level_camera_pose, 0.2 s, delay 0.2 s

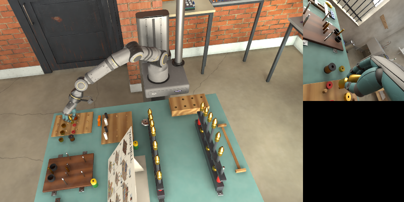R -490 958 784, -15 99 0, -68 -10 -73, 7, tips 13 31 103, 20 51 105, 5 51 105. Base. Camera 1070, -4 73 68, 100 5 0
R377740446485599500432490427007t500500500i500500500m500500500 B500500500

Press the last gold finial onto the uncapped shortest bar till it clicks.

R377740446485599501432490427000t501507497i499497499m500497498 B468500500
